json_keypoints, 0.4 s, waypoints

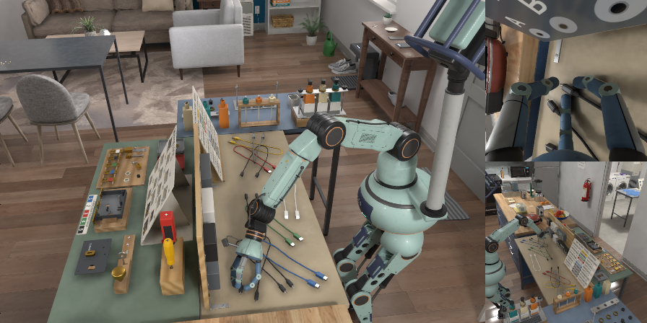R 634 375 880, 38 69 -61, -30 -54 -79, 27, tips 0 -21 146, 19 10 146, -19 10 146. Base. Camera 706 1237 1965, -9 -82 -57, -99 12 -2
{"arm": {"points": [587.8, 292.3, 953.6, 640.4, 387.8, 898.4, 626.6, 362.8, 861.6], "thumb": [0.0, -21.4, 146.4], "index": [18.6, 10.1, 146.3], "middle": [-18.7, 10.1, 146.3]}, "base": [0.0, 0.0, 0.000]}

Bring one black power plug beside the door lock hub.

{"arm": {"points": [587.1, 292.2, 950.3, 638.9, 385.4, 892.0, 627.4, 364.7, 861.5], "thumb": [0.0, -16.4, 146.4], "index": [14.7, 8.9, 147.0], "middle": [-14.5, 8.8, 147.0]}, "base": [-0.1, -0.1, 0.000]}
